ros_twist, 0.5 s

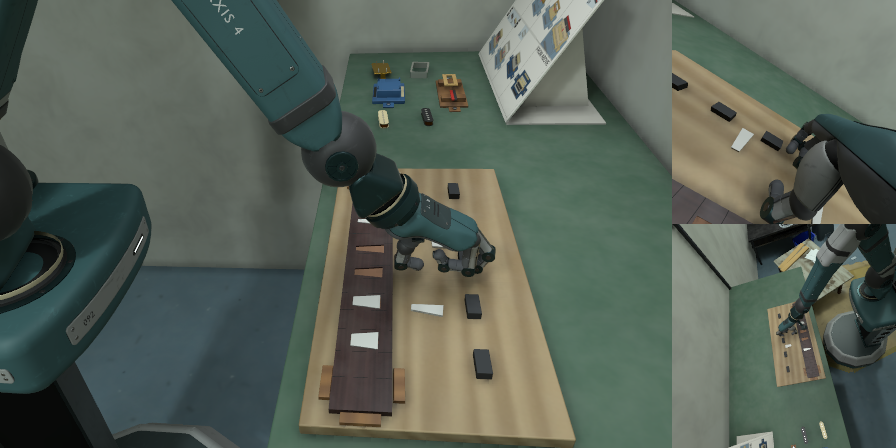R 546 113 21, 2 19 -98, 100 -7 0, 27, tips 16 18 107, 16 76 108, 6 43 74. Base. Camera 484 -407 470, -11 81 -58, 99 10 -5

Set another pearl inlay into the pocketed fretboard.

twist: {linear: {x: 0.017, y: 0.097, z: 0.029}, angular: {x: 0.00, y: 0.02, z: 0.18}}
gripper: {position: 0.025}
thumb: {thumb_x: 0.000, thumb_y: 0.002, thumb_z: 0.000}
index: {index_x: 0.000, index_y: -0.002, index_z: 0.000}
middle: {middle_x: 0.000, middle_y: 0.000, middle_z: 0.002}
cmd_vel: {linear: {x: 0.000, y: 0.000}, angular: {z: 0.000}}
